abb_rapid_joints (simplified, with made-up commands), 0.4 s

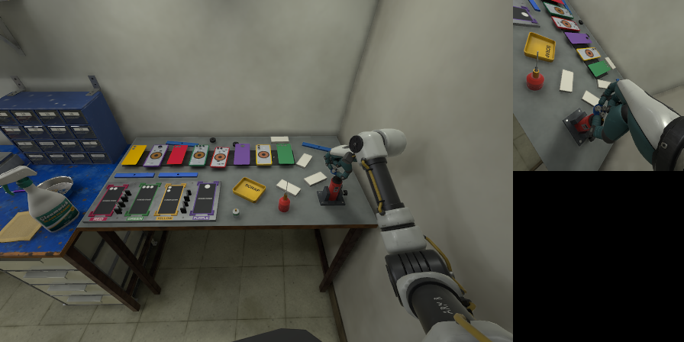R joints 31 33 87 43 -80 -15, 565 -411 150, 2 1 -100, 97 25 2, 13, tips 17 27 106, 18 66 108, 6 44 68, -10 41 61, -22 40 55. Torso joints 375. Base. Head -13 42. Camera 84 -25 682, 71 -16 -69, -22 -98 0
MoveAbsJ [30.8,33.3,86.8,42.8,-80.0,-15.0], v10, fine, tool0;
g_MoveTo 12.6;
Set_thumb [16.9,27.4,106.2];
Set_index [17.8,66.2,107.8];
Set_middle [6.2,43.7,68.2];
Set_ring [-10.0,40.9,60.7];
Set_little [-21.7,39.9,54.8];
Set_torso [375.0];
Set_base [0.0,0.0,0.0];
Set_head [-12.7,42.0];

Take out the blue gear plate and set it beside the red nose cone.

MoveAbsJ [25.3,21.0,97.4,23.6,-83.0,-1.2], v200, fine, tool0;
g_MoveTo 8.9;
Set_thumb [16.6,29.0,104.8];
Set_index [17.8,62.2,105.8];
Set_middle [6.2,44.2,66.6];
Set_ring [-10.2,42.1,58.0];
Set_little [-20.7,40.9,53.8];
